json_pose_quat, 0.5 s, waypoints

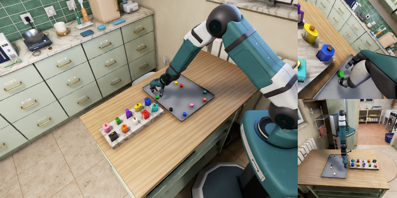R 489 -426 803, -2 -3 -100, 76 -65 0, 23, tips 15 20 124, 15 73 125, 7 43 74. Base. Camera 438 335 1550, 9 -69 -72, -100 -4 -9
{"arm": {"position": [0.489, -0.426, 0.803], "rotation": [0.007, 0.908, 0.418, -0.017], "gripper": 0.023, "thumb": [0.015, 0.020, 0.124], "index": [0.015, 0.073, 0.125], "middle": [0.007, 0.043, 0.074]}, "base": [0.000, 0.000, 0.000]}

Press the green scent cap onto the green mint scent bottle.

{"arm": {"position": [0.489, -0.427, 0.783], "rotation": [0.007, 0.908, 0.419, -0.016], "gripper": 0.010, "thumb": [0.016, 0.029, 0.124], "index": [0.015, 0.063, 0.125]}}
